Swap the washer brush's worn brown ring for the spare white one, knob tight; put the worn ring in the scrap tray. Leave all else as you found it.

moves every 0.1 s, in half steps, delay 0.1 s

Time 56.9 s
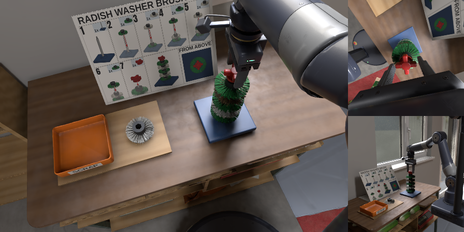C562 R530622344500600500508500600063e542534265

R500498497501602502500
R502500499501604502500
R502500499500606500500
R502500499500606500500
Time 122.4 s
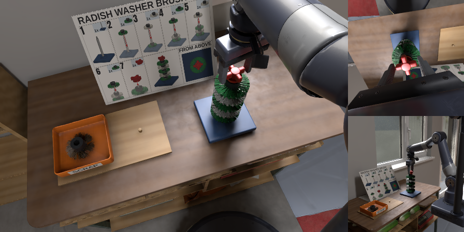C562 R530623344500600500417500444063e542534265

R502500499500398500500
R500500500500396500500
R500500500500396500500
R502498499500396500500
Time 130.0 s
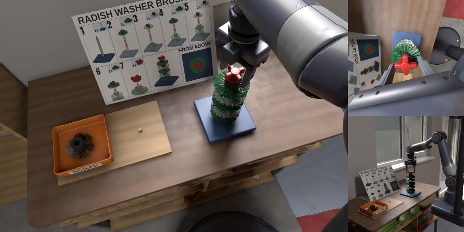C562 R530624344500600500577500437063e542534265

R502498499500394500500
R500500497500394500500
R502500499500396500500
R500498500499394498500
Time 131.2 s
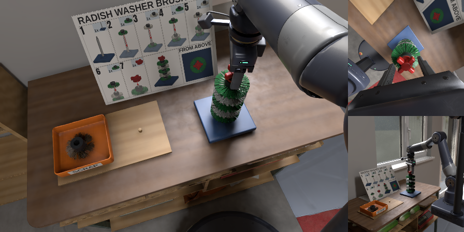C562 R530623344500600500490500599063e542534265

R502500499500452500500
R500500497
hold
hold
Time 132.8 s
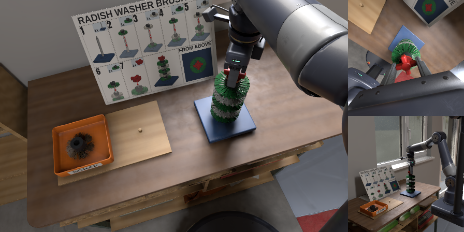C562 R530623344500600499553501585053e542534265

R502500499503604500500
R502500499503606500500
R502500499502604499500
R500500497502606499500
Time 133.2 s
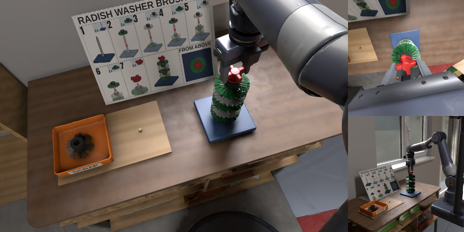C562 R530623344500600499597501523053e542534266

R500500497502604499500
R500500497502606499500
R500500497502604499500
R500500497502606499500
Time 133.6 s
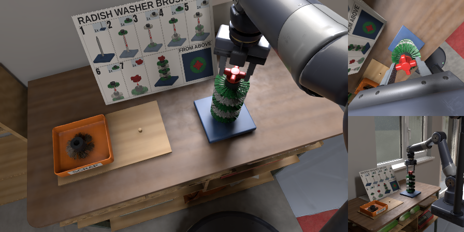C562 R530623344499600499585500448053e542534265

R500500497502606499500
R500500497502604499500
R500500497502606499500
R500500497502606499500
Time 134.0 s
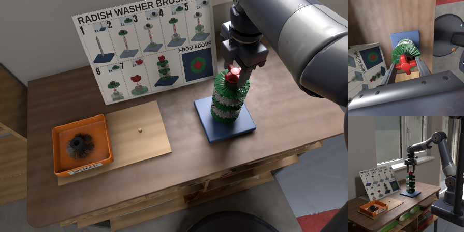C562 R530624344499600500523500403053e542534265

R500500497500604497500
R500500497500606497500
R500500497502604499500
R500500497500604500500
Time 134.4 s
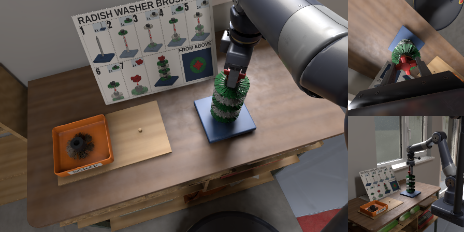C562 R530624344499600500447500415053e542534265

R502500499500600500500
R502500499500570500500
R500500497500530500500
hold
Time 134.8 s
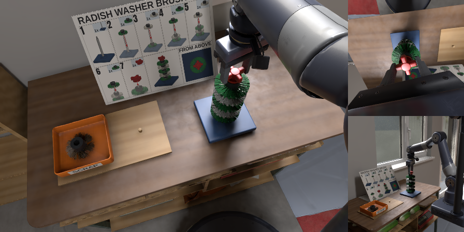C562 R530624344500600500409500459053e542534265

hold
R502500499500498500510
hold
hold
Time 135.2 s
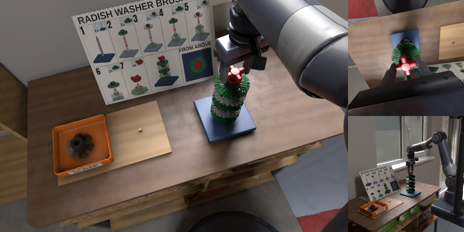C562 R530624344500600500408500460062e542534265

hold
R500500497500498500500
R500500497500466500500
R500498500500424500500
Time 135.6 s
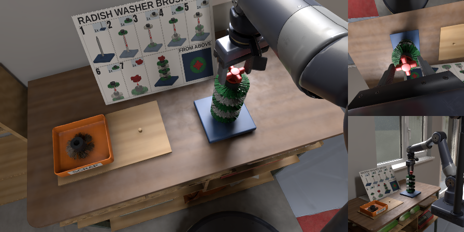C562 R530624344500600500413500451063e542534265

R500498500500400500500
R502498499500396500500
R502498499500394500500
R502498499500394500500
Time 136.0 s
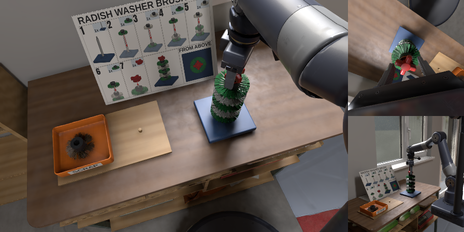C562 R530624344500600500471500404063e542534265

R502500499499396498500
R500500497499396498500
R500500497500396500500
R502498499500394500500
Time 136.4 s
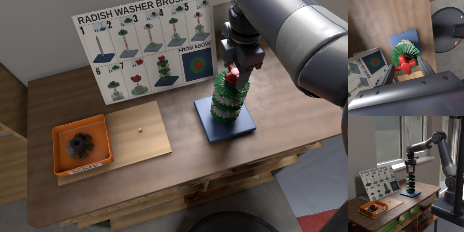C562 R530624344500600500547500412063e542534265

R502498499500394500500
R502498499500396500500
R502498499500394500500
R502498499500398500500
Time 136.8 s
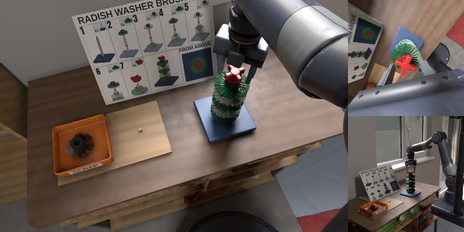C562 R530624344500600500596500471063e542534265

R500500500500396500500
R502500499499396498500
R502498499499396498500
R500498497500396500500
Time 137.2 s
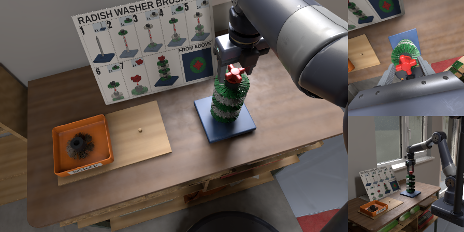C562 R530624344500600500588500547063e542534265

R500500497500394500500
R502500499500394500500
R500498500499394498500
R502498499499396498500
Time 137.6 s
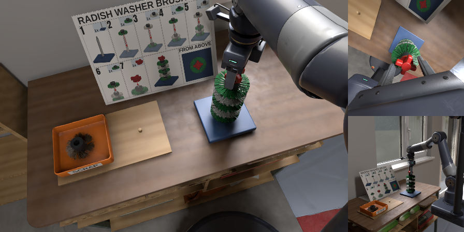C562 R530624344500600500529500596063e542534265

R502498499500396500500
R502500499500398500500
R500498497500432500500
R500498497500472500500
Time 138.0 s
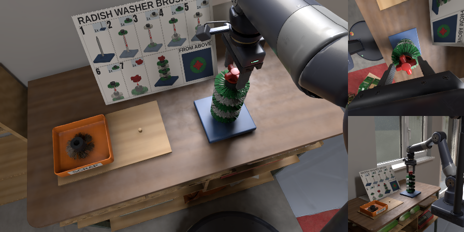C562 R530624344500600500462500593063e542534265

R502498499
hold
R500500500500500500477
hold
hold
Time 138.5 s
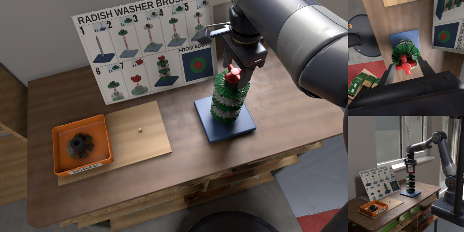C562 R530624344500600500460500591063e542534265

hold
R502498499500504500500
R502498499500536500500
R502498499501578502500
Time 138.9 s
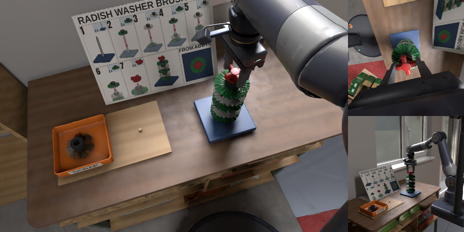C562 R530624344500600500463500593053e542534265

R502498499501600502500
R502498499503604500500
R502498499503606500500
R502498499503606500500
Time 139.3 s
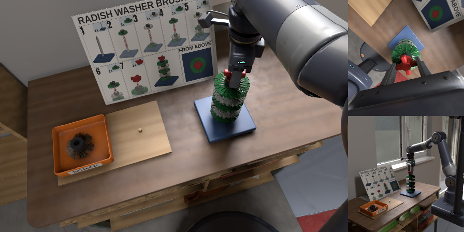C562 R530624344500600499535501594053e542534266

R502498499503604500500
R502500499503604500500
R500500497503606500500
R500500497502604499500
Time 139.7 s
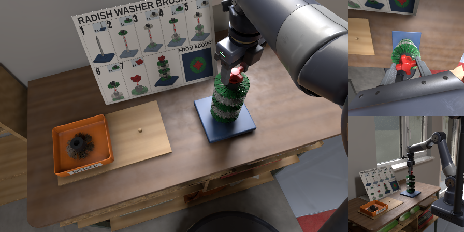C562 R530624344500600499591501541053e542534266

R500500497502604499500
R500500497502606499500
R500500497502604499500
R500500497502604499500
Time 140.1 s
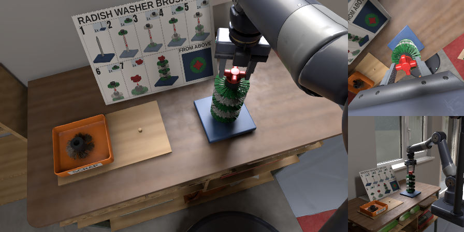C562 R530624344499600499594500465053e542534266

R500500497502604499500
R500500497502604499500
R500500497502606499500
R500500497500604497500
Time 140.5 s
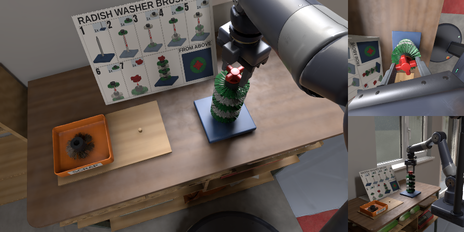C562 R530624344499600500542500409053e542534265

R500500497500606497500
R500500497500604497500
R500500497500604497500
R499500498499606498500
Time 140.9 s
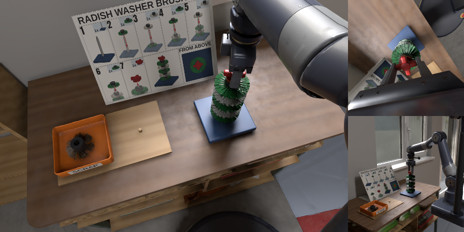C562 R530624344499600500466500406053e542534265

R499500498500606500500
R499500498500602500500
R500500500500568500500
R500500500500528500500
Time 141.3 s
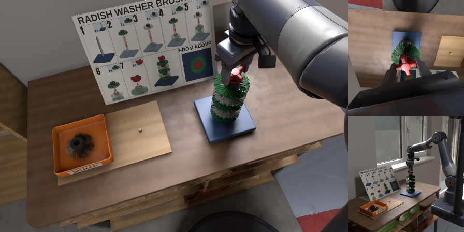C562 R530624344500600500411500455053e542534265

hold
hold
R500500500500500500510
hold
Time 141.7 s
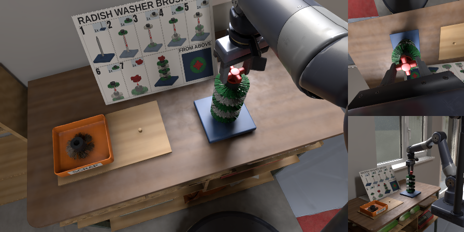C562 R530624344500600500408500460053e542534265

hold
hold
R500498497500484500500
R500498497500444500500
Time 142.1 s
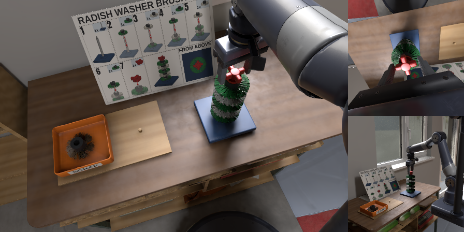C562 R530624344500600500409500459063e542534265

R502498499499410498500
R502498499499396498500
R502500499500396500500
R502500499500394500500
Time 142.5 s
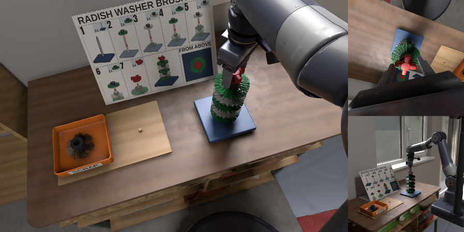C562 R530624344500600500453500411063e542534265

R502498499500396500500
R502498499500394500500
R502498499500396500500
R502498499500396500500
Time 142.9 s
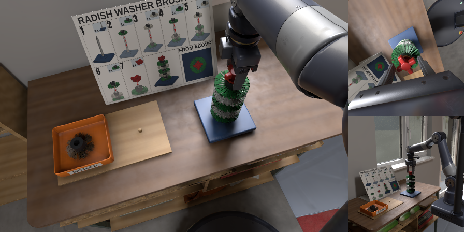C562 R530624344500600500529500404063e542534265

R500498497499396498500
R500500497499396498500
R502500499500394500500
R502498499500394500500
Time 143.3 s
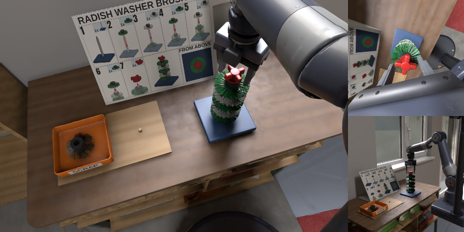C562 R530624344500600500588500453063e542534265

R502498499499396498500
R502498499499396498500
R502500499500412500500
R502498499500450500500
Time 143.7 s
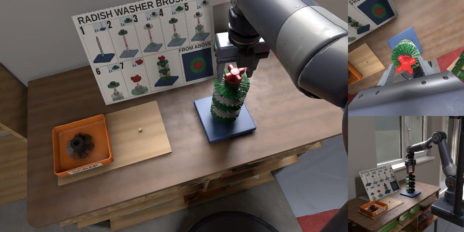C562 R530624344500600500598500519063e542534265

hold
hold
R500500497500502500477
hold
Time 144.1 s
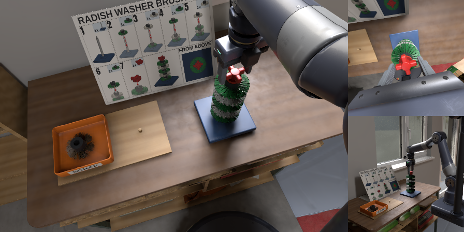C562 R530624344500600500592500540063e542534265

R502498499500500500500
R500498500
R500498500500502500500
R500498500500532500500
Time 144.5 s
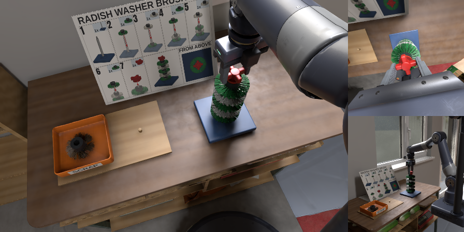C562 R530624344501600500592499540053e542534265

R500498500501570502500
R500498500501590502500
R500498500501594502500
R500498500501594502500
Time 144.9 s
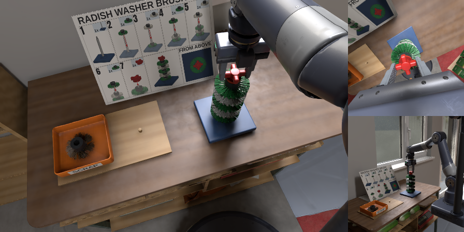C562 R530624344501600500599499489053e542534265

R502500499501594502500
R502500499501596502500
R502500499503594500500
R502500499503594500500
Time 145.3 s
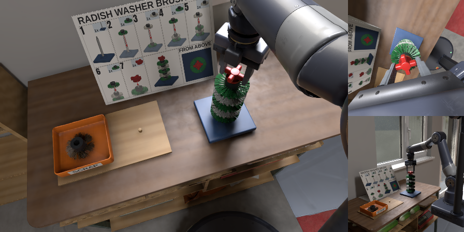C562 R530624344501600499569499427053e542534266

R502500499503596500500
R502500499503596500500
R502500499503592500500
R502500499504580499500
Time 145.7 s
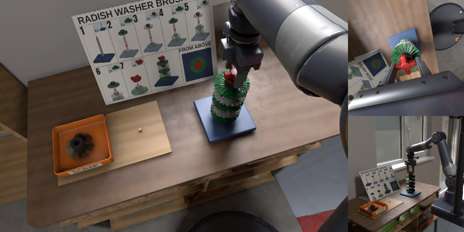C562 R530624344500600499505499400053e542535266

R502500499504566499500
R502500499504560499500
R502500499503556498500
R503498498503556498500
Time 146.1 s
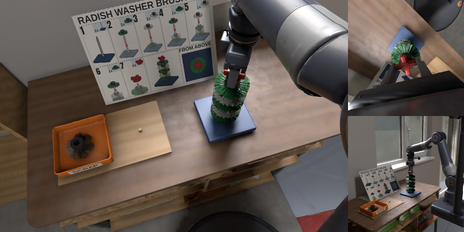C562 R530624344500600499457499410053e542535266

R503498498503556498500
R503498498503540498500
hold
R502498496503508498500
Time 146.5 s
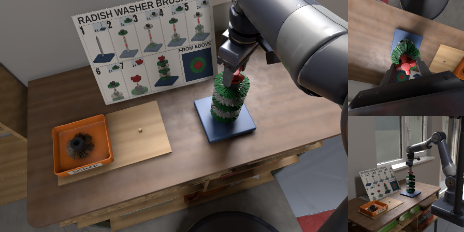C562 R530624344499600499433499426053e542535266

hold
R500498497500500500500
hold
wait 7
R500498497500500500517
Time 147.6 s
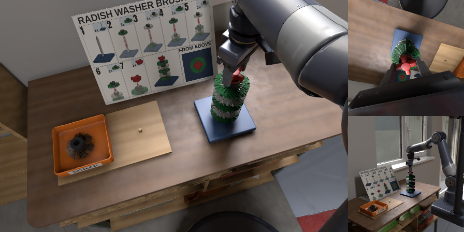C562 R530624344499600499432499426053e542534266

hold
hold
hold
R502490499500502500500
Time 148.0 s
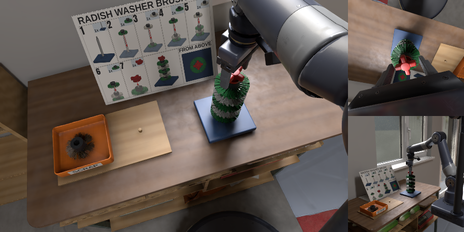C562 R530624344499600499432499427070e542534266

R502474499502506499500
R504452495
R505430489
R508420477
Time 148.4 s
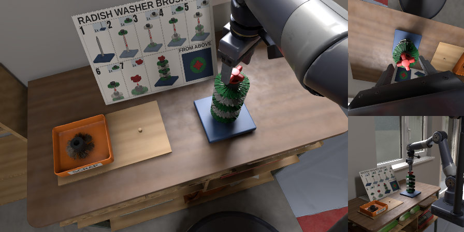C562 R530615343500600500430500428070e542533262

R512422462
R514436458
R511452465
R508472477
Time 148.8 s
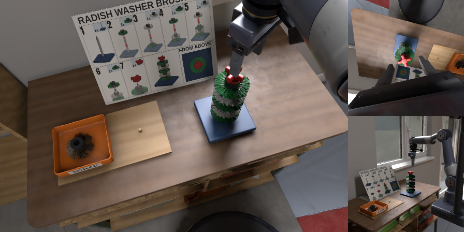C562 R532601336500600500430500428070e544529252

R505488489
hold
hold
hold
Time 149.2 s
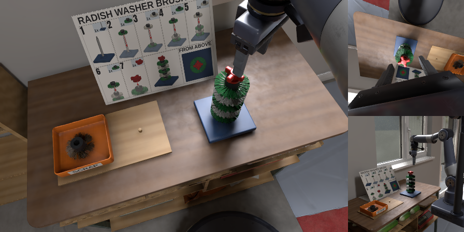C562 R533599334500600500430500428070e544528251

hold
hold
hold
hold
